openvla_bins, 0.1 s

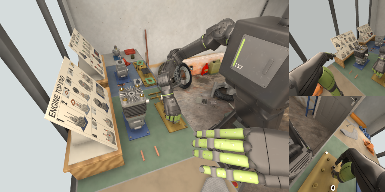R 160 127 742, 5 76 65, 31 61 -73, 10, tips 15 29 124, 15 65 125, 7 44 74, -10 40 66, -21 39 60. L 175 102 278, -15 35 92, 97 23 7, 96, tips 8 30 114, 22 -117 119, 4 -118 124, -14 -119 117, -38 -123 85. Base. Camera 623, -4 -76 -65

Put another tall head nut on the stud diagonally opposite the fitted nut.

128 131 130 128 128 128 27 128 128 128 128 128 128 128 128 128 128 128 128 128 128 128 128 128 128 128 128 128 255 128 128 128 128 128 128 128 128 128 128 128 128 128 128 128 128 128 128
